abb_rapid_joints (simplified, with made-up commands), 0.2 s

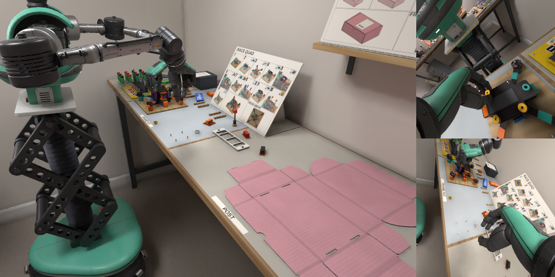R joints 90 101 -83 117 115 -61 -40, 384 -365 186, 1 0 -100, 64 77 1, 23, tips 15 28 124, 23 66 125, 6 66 125, -10 41 66, -21 39 60. L joints 91 17 -99 72 121 -100 -124, 421 39 90, 0 -1 -100, 100 1 0, 6, tips 15 -36 124, 24 -57 125, 6 -57 126, -10 -41 62, -22 -40 56. Torso joints 293. Base. Camera 62 -1199 494, 41 79 -47, 89 -46 -1
T_ROB_R: MoveAbsJ [89.6,101.5,-83.0,116.7,114.9,-61.4,-40.4], v10, fine, tool0;
T_ROB_R: g_MoveTo 23.3;
T_ROB_R: Set_thumb [15.1,27.6,123.9];
T_ROB_R: Set_index [23.2,65.7,125.2];
T_ROB_R: Set_middle [5.8,66.2,125.3];
T_ROB_R: Set_ring [-9.7,40.5,66.4];
T_ROB_R: Set_little [-21.4,39.2,59.5];
T_ROB_L: MoveAbsJ [91.2,16.7,-98.9,72.2,121.0,-100.4,-123.6], v10, fine, tool0;
T_ROB_L: g_MoveTo 5.6;
T_ROB_L: Set_thumb [14.9,-36.3,124.2];
T_ROB_L: Set_index [24.2,-57.1,125.4];
T_ROB_L: Set_middle [5.9,-56.7,125.7];
T_ROB_L: Set_ring [-9.7,-40.7,61.8];
T_ROB_L: Set_little [-21.8,-39.8,56.0];
Set_torso [292.7];
Set_base [0.0,0.0,0.0];

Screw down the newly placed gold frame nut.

T_ROB_R: MoveAbsJ [89.6,101.4,-83.0,116.6,114.9,-61.4,-40.4], v10, fine, tool0;
T_ROB_R: g_MoveTo 23.5;
T_ROB_R: Set_thumb [14.8,27.8,123.9];
T_ROB_R: Set_index [23.1,65.7,125.1];
T_ROB_R: Set_middle [5.8,66.2,125.4];
T_ROB_R: Set_ring [-9.8,40.2,65.8];
T_ROB_R: Set_little [-21.3,38.9,59.5];
T_ROB_L: MoveAbsJ [91.1,16.5,-99.1,71.9,120.9,-100.3,-123.7], v10, fine, tool0;
T_ROB_L: g_MoveTo 10.3;
T_ROB_L: Set_thumb [14.9,-33.3,124.2];
T_ROB_L: Set_index [24.1,-58.7,125.6];
T_ROB_L: Set_middle [5.9,-58.4,125.7];
T_ROB_L: Set_ring [-9.8,-40.7,61.5];
T_ROB_L: Set_little [-21.5,-39.9,55.8];
Set_base [0.0,-0.1,0.0];
